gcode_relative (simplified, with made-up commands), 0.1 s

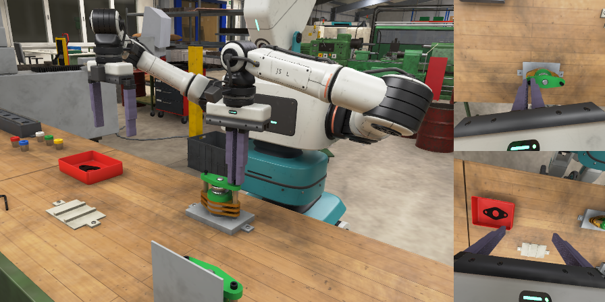R 401 -290 177, 0 0 -100, -1 100 0, 128. L 348 71 116, -1 0 -100, 18 -98 0, 8. Base. Camera 934 496 418, -75 -58 -32, -62 79 2

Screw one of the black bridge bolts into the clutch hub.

T2 G91 G1 X-0.1 Y0.0 Z0.0 A0.0 B-0.4 C-11.9 S0.0
